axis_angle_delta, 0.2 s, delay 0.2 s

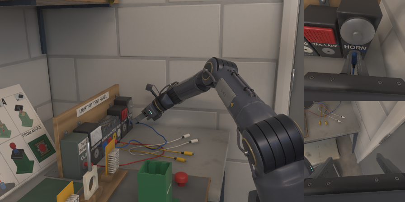R 431 -78 1165, 36 52 -78, 89 -43 13, 110. L 670 585 869, 19 80 -58, 97 -23 -1, 12. Base. Camera -634 442 1318, 96 5 -27, 5 -100 -2

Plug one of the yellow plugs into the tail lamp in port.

right position: 0.0 0.0 0.0
left position: 0.0 -0.2 0.2; rotation: 0.38 -0.46 -0.80 0.2; gripper: 2.6
base: 0.0 0.0 0.0
